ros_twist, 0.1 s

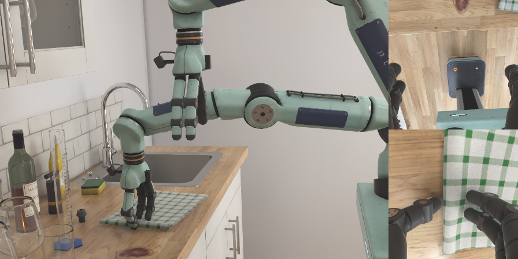R 799 -85 936, 4 -13 -99, -14 -98 12, 35, tips 0 -29 176, 15 28 178, -15 28 178. L 564 138 1253, 0 0 -100, 0 -100 0, 152, tips 0 92 177, 15 -91 178, -15 -91 178. Camera 280 1254 1451, 24 -95 -18, -97 -24 -5

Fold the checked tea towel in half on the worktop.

right_twist: {linear: {x: -0.007, y: -0.009, z: 0.001}, angular: {x: 0.00, y: 0.00, z: 0.00}}
right_gripper: {position: 0.027}
right_thumb: {thumb_x: 0.000, thumb_y: 0.021, thumb_z: 0.001}
right_index: {index_x: 0.000, index_y: 0.000, index_z: 0.000}
right_middle: {middle_x: 0.000, middle_y: 0.000, middle_z: 0.000}
left_twist: {linear: {x: 0.000, y: 0.000, z: 0.000}, angular: {x: 0.00, y: 0.00, z: 0.00}}
left_gripper: {position: 0.152}
left_thumb: {thumb_x: 0.000, thumb_y: 0.000, thumb_z: 0.000}
left_index: {index_x: 0.000, index_y: 0.000, index_z: 0.000}
left_middle: {middle_x: 0.000, middle_y: 0.000, middle_z: 0.000}
